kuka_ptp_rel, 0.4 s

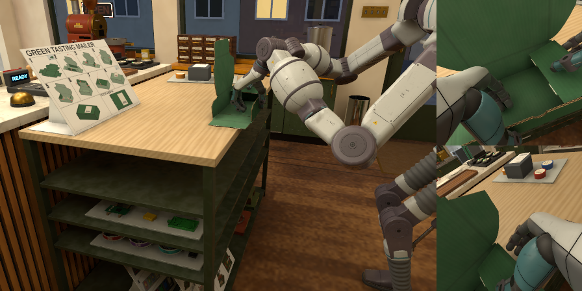R joints 65 40 -48 119 19 -82 130, 759 -105 930, 48 59 -65, 58 -77 -27, 62, tips 21 14 154, 30 96 155, 6 96 154. L joints 58 21 -29 112 31 -98 46, 699 59 890, -18 -25 -95, -98 -2 19, 50, tips 21 -20 153, 30 -89 155, 7 -91 152. Torso joints 446. Base. Camera 469 1294 1240, 26 -88 -39, -96 -29 1

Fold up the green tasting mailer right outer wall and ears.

R: PTP_REL {A1 1.42, A2 -4.71, A3 -3.62, A4 -1.68, A5 -8.40, A6 -11.33, A7 2.86}
R: GRIP(35.3)
R: SET_thumb({thumb_x 3.5, thumb_y 19.7, thumb_z -2.4})
R: SET_index({index_x 0.1, index_y -9.8, index_z -1.5})
R: SET_middle({middle_x 0.0, middle_y -5.4, middle_z -1.0})
L: GRIP(50.2)
